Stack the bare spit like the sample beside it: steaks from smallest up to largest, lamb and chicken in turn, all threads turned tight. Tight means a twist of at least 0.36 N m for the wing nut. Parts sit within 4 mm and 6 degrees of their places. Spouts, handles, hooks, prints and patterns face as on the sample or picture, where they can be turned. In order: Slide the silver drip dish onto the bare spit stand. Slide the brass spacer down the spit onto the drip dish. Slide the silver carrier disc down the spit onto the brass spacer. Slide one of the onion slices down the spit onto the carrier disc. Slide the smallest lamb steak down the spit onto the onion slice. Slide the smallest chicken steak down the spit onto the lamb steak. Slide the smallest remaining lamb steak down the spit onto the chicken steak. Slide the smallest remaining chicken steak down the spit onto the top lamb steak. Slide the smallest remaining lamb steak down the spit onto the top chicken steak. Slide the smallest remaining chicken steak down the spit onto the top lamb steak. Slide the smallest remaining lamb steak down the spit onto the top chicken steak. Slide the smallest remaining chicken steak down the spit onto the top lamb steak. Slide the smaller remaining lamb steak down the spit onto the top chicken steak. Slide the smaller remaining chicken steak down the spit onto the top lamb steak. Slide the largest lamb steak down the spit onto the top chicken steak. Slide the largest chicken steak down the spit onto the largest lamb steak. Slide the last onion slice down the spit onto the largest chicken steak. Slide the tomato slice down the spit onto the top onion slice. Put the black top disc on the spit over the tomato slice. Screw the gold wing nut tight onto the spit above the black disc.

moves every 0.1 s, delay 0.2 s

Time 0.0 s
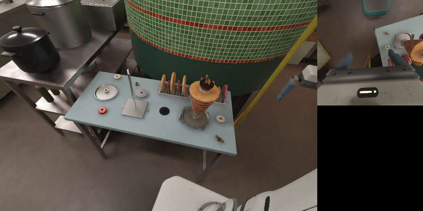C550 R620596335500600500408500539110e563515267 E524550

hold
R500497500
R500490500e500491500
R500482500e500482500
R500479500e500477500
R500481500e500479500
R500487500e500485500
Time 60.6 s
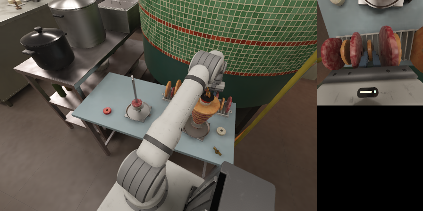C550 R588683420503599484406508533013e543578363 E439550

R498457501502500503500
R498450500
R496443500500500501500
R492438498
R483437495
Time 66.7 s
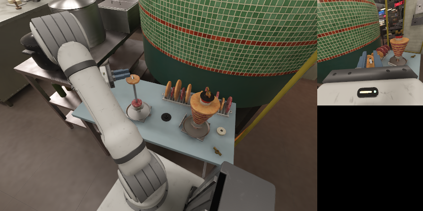C550 R468616405594502533533502406019e447543342 E439550

R503518501
R500523500
R500533499
R500547499
R500558499
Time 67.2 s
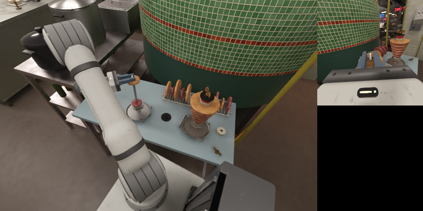C550 R471628407594501533533499406019e444551349 E439550

R500564500499500501500
R500565499
R501558499
R501549499
R501536499
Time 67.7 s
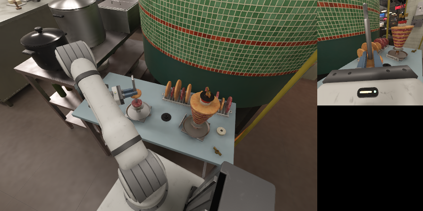C550 R471656407594500533533499406019e436574359 E439550

R501524499
R500513499
hold
hold
R492502496
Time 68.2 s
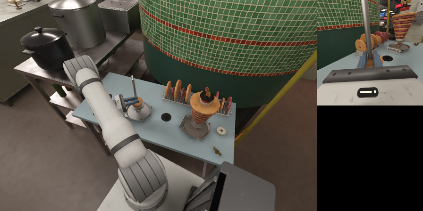C550 R470668407594500534534500406019e434582362 E439550

R482497493
R473487494502503504500
R473476499507508508500
R484466512515516515500
R495460523522523520500
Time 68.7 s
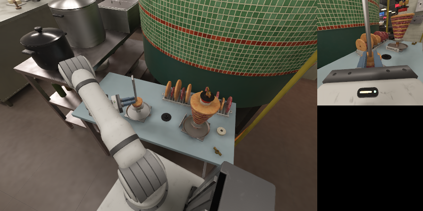C550 R463665405595503531531503405019e431578357 E439550

R511460531526527523500
R525466533527528524500
R536475531526527524500
R543483528526527523500
R549491525526527523500
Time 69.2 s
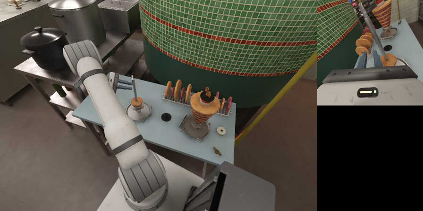C550 R469645420591540493472548416019e449563361 E439550

R552498522526527524500
R554504519526526524500
R554508517526527523500
R553513515526527523500
R553517514526527524500
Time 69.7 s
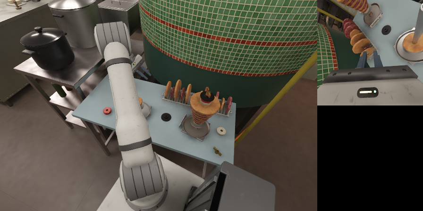C550 R493644430562577483423553464019e477552363 E439550

R551522512526526524500
R548525511525525522500
R535527508518518516500
R521524506511510509500
R508515503505504503500
